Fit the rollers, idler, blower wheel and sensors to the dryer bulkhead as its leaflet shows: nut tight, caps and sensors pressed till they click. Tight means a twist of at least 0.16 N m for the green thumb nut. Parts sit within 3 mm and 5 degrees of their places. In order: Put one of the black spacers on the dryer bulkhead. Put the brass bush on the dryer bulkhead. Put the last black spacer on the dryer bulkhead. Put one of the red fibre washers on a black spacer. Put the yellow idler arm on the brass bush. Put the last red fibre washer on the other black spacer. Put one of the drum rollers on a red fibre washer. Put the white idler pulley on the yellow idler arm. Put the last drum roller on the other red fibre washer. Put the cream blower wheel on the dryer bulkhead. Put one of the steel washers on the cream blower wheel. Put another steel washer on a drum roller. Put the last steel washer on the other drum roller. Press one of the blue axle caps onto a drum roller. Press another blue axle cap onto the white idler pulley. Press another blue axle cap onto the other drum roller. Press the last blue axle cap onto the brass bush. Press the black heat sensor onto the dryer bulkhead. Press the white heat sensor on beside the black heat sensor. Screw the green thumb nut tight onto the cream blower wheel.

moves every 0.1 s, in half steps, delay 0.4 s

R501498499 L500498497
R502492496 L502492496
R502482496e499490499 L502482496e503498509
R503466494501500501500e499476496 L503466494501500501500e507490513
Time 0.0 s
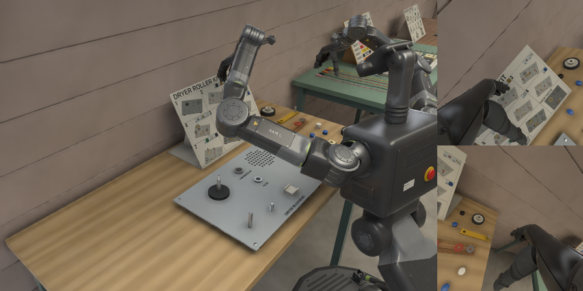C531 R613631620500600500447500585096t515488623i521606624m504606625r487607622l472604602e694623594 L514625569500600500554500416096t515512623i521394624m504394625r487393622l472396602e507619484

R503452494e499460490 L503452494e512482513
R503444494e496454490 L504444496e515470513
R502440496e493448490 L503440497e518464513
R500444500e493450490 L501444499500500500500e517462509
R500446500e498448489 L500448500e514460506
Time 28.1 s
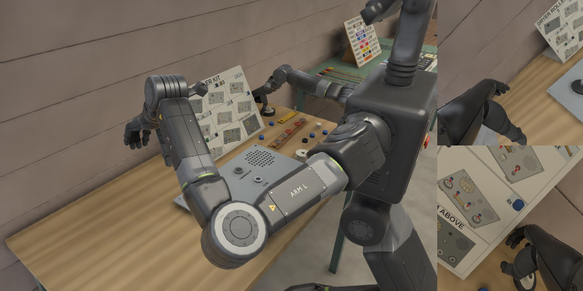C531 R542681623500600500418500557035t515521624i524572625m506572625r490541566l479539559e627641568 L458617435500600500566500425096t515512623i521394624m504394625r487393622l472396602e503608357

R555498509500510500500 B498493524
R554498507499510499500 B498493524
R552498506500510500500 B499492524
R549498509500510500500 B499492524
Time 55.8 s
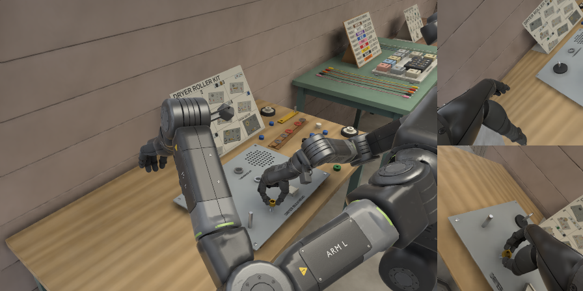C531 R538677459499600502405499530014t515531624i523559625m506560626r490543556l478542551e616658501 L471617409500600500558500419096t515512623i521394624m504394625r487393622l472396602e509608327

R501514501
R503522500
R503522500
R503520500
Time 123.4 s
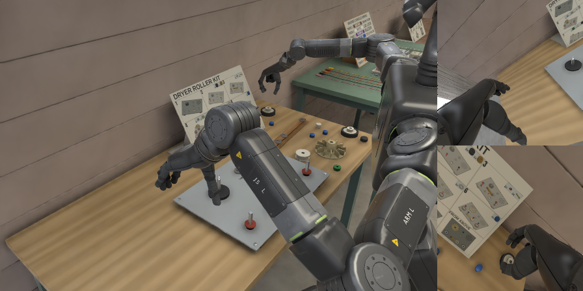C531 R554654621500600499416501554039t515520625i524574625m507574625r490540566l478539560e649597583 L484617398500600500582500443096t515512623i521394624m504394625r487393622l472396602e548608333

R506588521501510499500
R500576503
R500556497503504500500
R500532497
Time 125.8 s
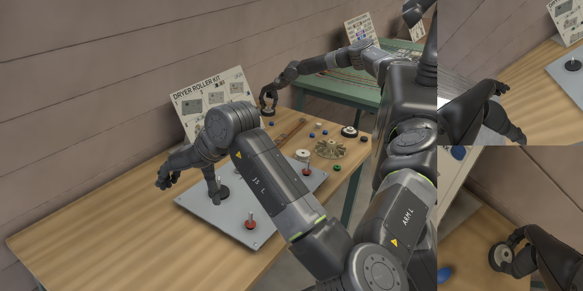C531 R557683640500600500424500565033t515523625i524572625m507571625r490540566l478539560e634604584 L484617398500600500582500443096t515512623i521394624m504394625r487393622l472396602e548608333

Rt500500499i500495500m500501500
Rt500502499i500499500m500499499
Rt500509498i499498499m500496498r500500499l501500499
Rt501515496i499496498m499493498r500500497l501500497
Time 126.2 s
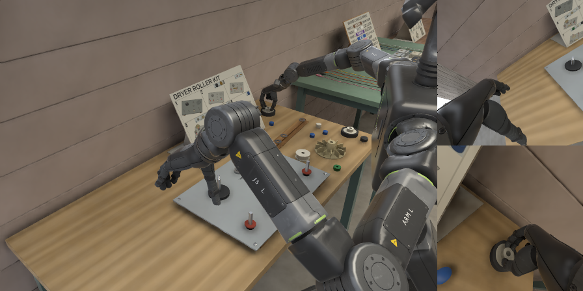C531 R557685640500600499424500565023t515528625i524566625m507567625r490540566l478539560e634604584 L484617398500600500582500443096t515512623i521394624m504394625r487393622l472396602e548608333

Rt501513497
R504490496t501513496i499494498r500500497l501500497
R509476492m500493498r500500497l501500498
R528466477500498500500r500500497l500500498
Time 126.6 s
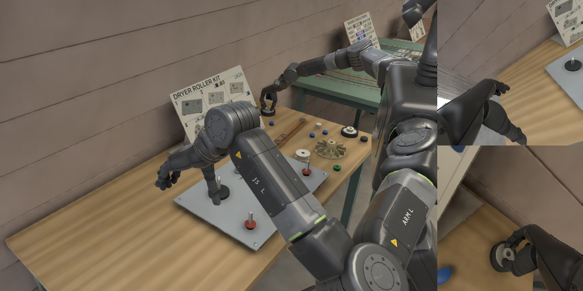C531 R556685640500600499424500565020t515529625i524564625m507566625r490540566l479539559e634604584 L484617398500600500582500443096t515512623i521394624m504394625r487393622l472396602e548608333

R551466455500494500500r500500497l500500498
R573472434500490500500m500492497r500500497l500500498
R580482419500488500500t501515496i499493498l500501498
R568486406500486500500t501516495i499492498m500491496r500501498l500501498
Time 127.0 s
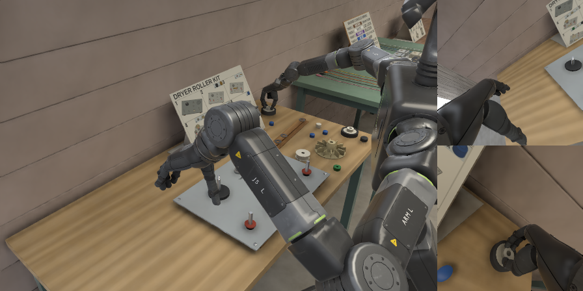C531 R557683640500600499424500565019t515530624i524563625m506566626r490540562l479539556e635603584 L484617398500600500582500443096t515512623i521394624m504394625r487393622l472396602e547608333

R539486392500486500500t501517495m500490496r500501498
R502480385500486500500l500501499
R469476386499486499500r499501499l500501499
R448474392499486499500
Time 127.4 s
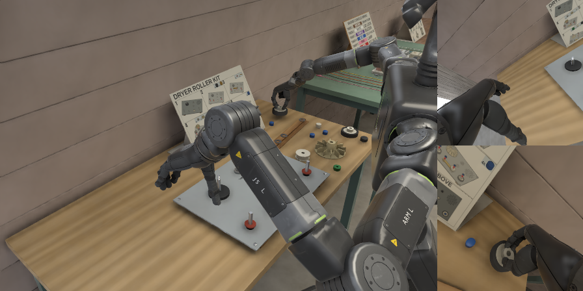C531 R571678627500600500420500560019t515530624i524563625m506565626r490540559l479540553e654601582 L484617398500600500582500443096t515512623i521394624m504394625r487393622l472396602e547608333

R438474393497486500500
R438474396497486500500r500501499
R439474398499486499500
R438472396500486500500
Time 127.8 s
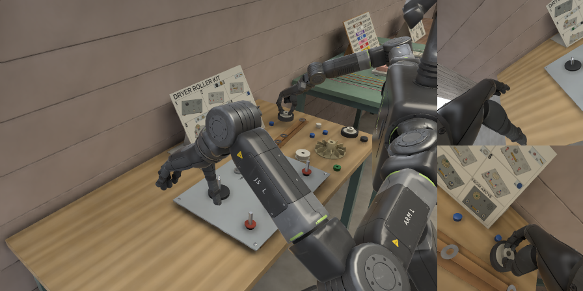C531 R571674606500600501415499553019t515530624i524563625m507565625r490541557l478541552e665600579 L484617398500600500582500443096t515512623i521394624m504394625r487393622l472396602e548608333

R438474396500486500500e436494516
R438472396500486500500e427488513 Le499502501
R437472398500484500500e419486513
R439474398500484500500
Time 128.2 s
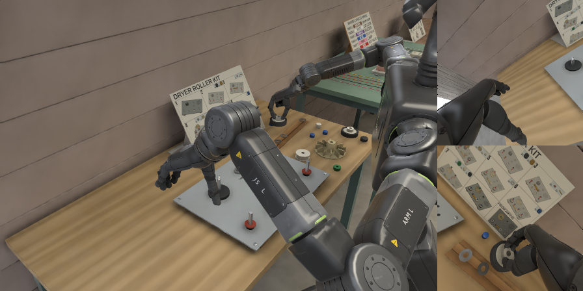C531 R560670588500600500411500546019t515530624i524563625m507565625r490542556l478541551e658600581 L484617398500600500582500443096t515512623i521394624m504394625r487393622l472396602e547608333

R441472399500486500500
R443472402499488501500
R449476414499490501500
R461482432e431488494
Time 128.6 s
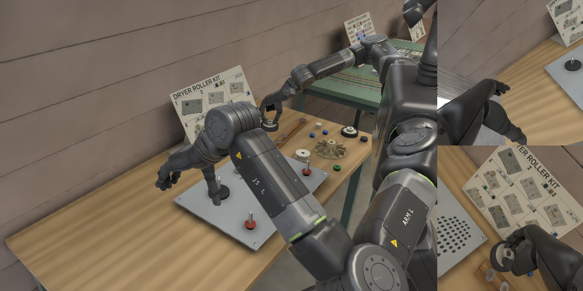C531 R548665568500600500407500537019t515530624i524563625m507565625r490542556l478541551e644598584 L484617398500600500582500443096t515512623i521394624m504394625r487393622l472396602e547608333

R472486452
R485490473
R495496489
hold
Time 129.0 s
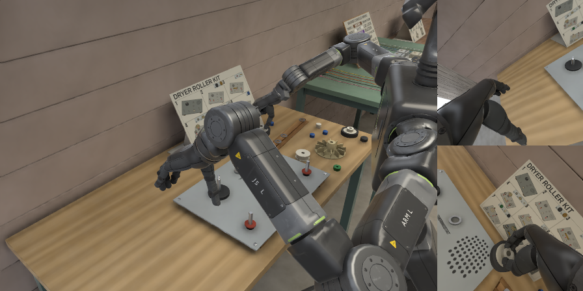C531 R536660548500600500404500528019t515530624i524563625m507565625r490542556l478541551e627597584 L484617398500600500582500443096t515512623i521394624m504394625r487393622l472396602e547609333

hold
hold
hold
hold
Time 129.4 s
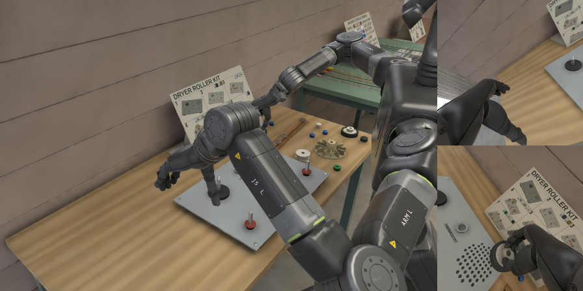C531 R533659542500600500404500528019t515530624i524563625m507565625r490542556l478541551e620596583 L483617398500600500582500443096t515512623i521394624m504394625r487393622l472396602e547609333

hold
R503500503
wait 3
B499501499
B496506491
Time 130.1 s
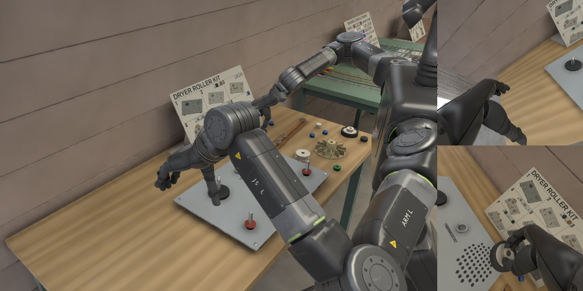C531 R534659543500600500404500528019t515530624i524563625m507565625r490542556l478541551e620596583 L484617398500600500582500443096t515512623i521394624m504394625r487393622l472396602e547609333

B489517476
R503494494501500499500 B481529458
R505492487 B475539445
B471545437
B469548432
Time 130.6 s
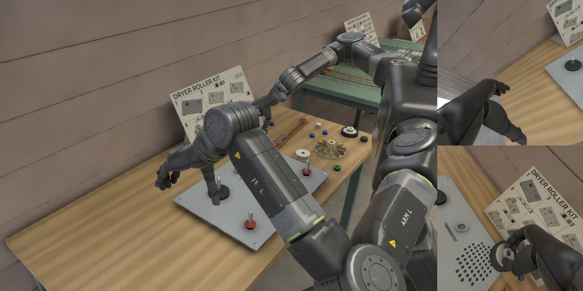C531 R534660543500600499404500529019t515530624i524563625m507565625r490542556l478541551e622596582 L483617399500600500582500443096t515512623i521394624m504394625r487393622l472396602e547608333

Rt500517495r500501499 B471546435
B474541442
B480532454
B487520470
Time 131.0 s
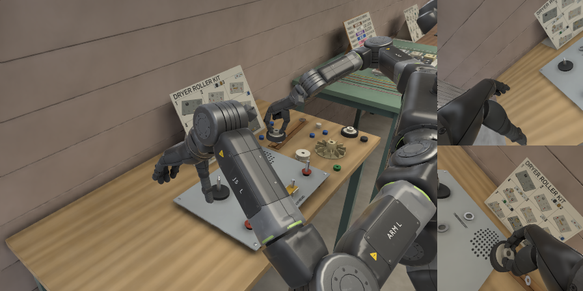C531 R554659536500600500410500543019t515530624i524563625m507565625r490542556l478541551e645596562 L481617401500600500572500431096t515512623i521394624m504394625r487393622l472396602e534608327

R501502510 B494509487
hold
hold
hold
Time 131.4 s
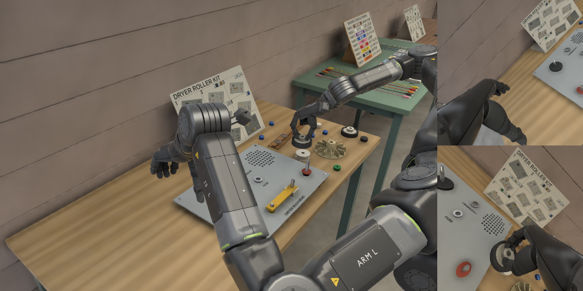C531 R573659525500600501418500558019t515530624i524563625m507565625r490543556l478541551e668596536 L478617404500600501559500420096t515512623i521394624m504394625r487393622l472396602e517609324

hold
hold
hold
hold
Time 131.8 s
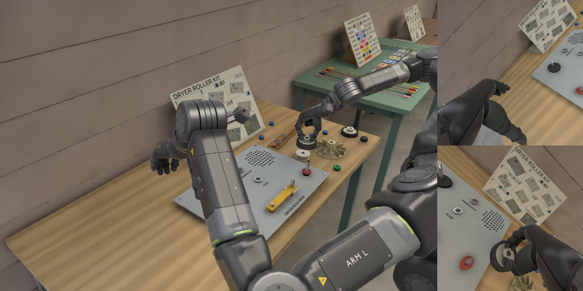C531 R576659525500600500420500560019t515530624i524563625m507565625r490543556l478541551e671596532 L478617406500600500558500418096t515512623i521394624m504394625r487393622l472396602e515609324

hold
R493498490
R482498473
R468498448500496500500
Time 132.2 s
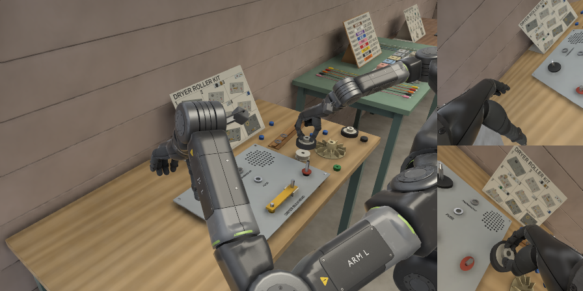C531 R575659524500600500420500560019t515530624i524563625m507565625r490543556l478541551e670596532 L478617406500600500558500418096t515512623i521394624m504394625r487393622l472396602e515609323

R455498429500492500500
R445498415500488500500e412498503
R439498409500486500500e404494500
R438498405500484500500e397498493
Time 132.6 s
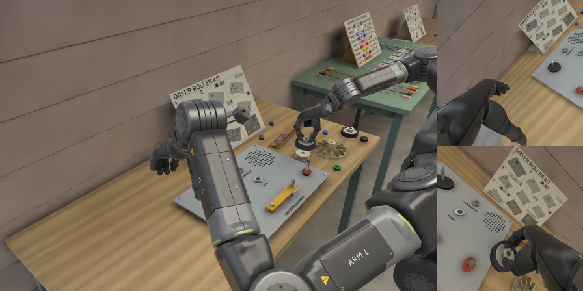C531 R574659522500600500420500560019t515530624i524563625m507565625r490543556l478541551e668596532 L478617406500600500558500418096t515512623i521394624m504394625r487393622l472396602e515609323

R438498405500484500500e397502487
R438494405499484501500e400500481
R438498405499484501500e399500474
R439498406499484501500e399504466
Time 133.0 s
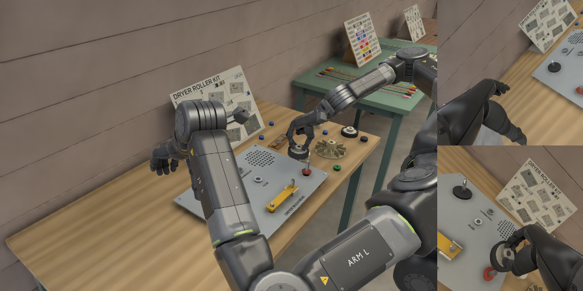C531 R564659507500600500416500554019t515530624i524563625m507565625r490543556l478541551e653596533 L478617406500600500558500418096t515512623i521394624m504394625r487393622l472396602e515608323

R438496405501484501500e401500462
R441498405500484500500
R439494406500484503500
R439496406499484501500
